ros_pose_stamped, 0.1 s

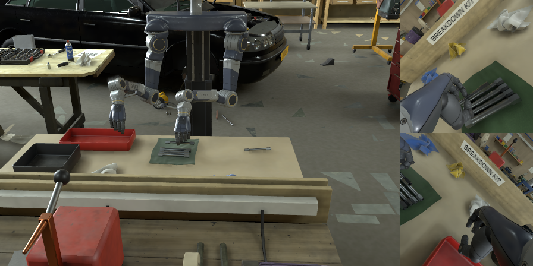R 448 -343 930, 0 1 -100, 99 17 0, 9, tips 18 30 106, 18 64 107, 6 43 74, -10 41 65, -22 39 59. L 467 -62 879, 0 0 -100, -100 3 0, 3, tips 18 -34 106, 18 -58 108, 6 -45 63, -10 -43 56, -22 -42 51. Base. Camera 2168 138 1744, -90 -5 -43, -5 100 -1
right_pose: {position: {x: 0.4478, y: -0.3430, z: 0.9303}, orientation: {x: -0.644, y: -0.765, z: -0.002, w: 0.001}}
right_gripper: {position: 0.0091}
right_thumb: {thumb_x: 0.0177, thumb_y: 0.0296, thumb_z: 0.1064}
right_index: {index_x: 0.0182, index_y: 0.0640, index_z: 0.1074}
right_middle: {middle_x: 0.0064, middle_y: 0.0434, middle_z: 0.0738}
right_ring: {ring_x: -0.0099, ring_y: 0.0407, ring_z: 0.0654}
right_little: {little_x: -0.0217, little_y: 0.0392, little_z: 0.0593}
left_pose: {position: {x: 0.4669, y: -0.0621, z: 0.8795}, orientation: {x: -0.697, y: 0.717, z: -0.002, w: 0.000}}
left_gripper: {position: 0.0026}
left_thumb: {thumb_x: 0.0179, thumb_y: -0.0336, thumb_z: 0.1063}
left_index: {index_x: 0.0184, index_y: -0.0578, index_z: 0.1078}
left_middle: {middle_x: 0.0064, middle_y: -0.0446, middle_z: 0.0630}
left_ring: {ring_x: -0.0100, ring_y: -0.0432, ring_z: 0.0561}
left_little: {little_x: -0.0219, little_y: -0.0417, little_z: 0.0513}
base: {forward: 0.0000, left: 0.0000, turn_left: 0.000}

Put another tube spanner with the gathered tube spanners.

right_pose: {position: {x: 0.4470, y: -0.3563, z: 0.9313}, orientation: {x: -0.644, y: -0.765, z: -0.002, w: 0.001}}
right_gripper: {position: 0.0090}
right_thumb: {thumb_x: 0.0176, thumb_y: 0.0303, thumb_z: 0.1061}
right_index: {index_x: 0.0182, index_y: 0.0632, index_z: 0.1074}
right_middle: {middle_x: 0.0064, middle_y: 0.0434, middle_z: 0.0739}
right_ring: {ring_x: -0.0099, ring_y: 0.0408, ring_z: 0.0653}
right_little: {little_x: -0.0212, little_y: 0.0392, little_z: 0.0587}
left_pose: {position: {x: 0.4591, y: -0.0826, z: 0.8578}, orientation: {x: -0.695, y: 0.719, z: -0.001, w: 0.000}}
left_gripper: {position: 0.0000}
left_thumb: {thumb_x: 0.0181, thumb_y: -0.0387, thumb_z: 0.1037}
left_index: {index_x: 0.0195, index_y: -0.0516, index_z: 0.1047}
left_ring: {ring_x: -0.0102, ring_y: -0.0427, ring_z: 0.0556}
left_little: {little_x: -0.0214, little_y: -0.0412, little_z: 0.0517}
base: {forward: 0.0000, left: 0.0002, turn_left: 0.000}
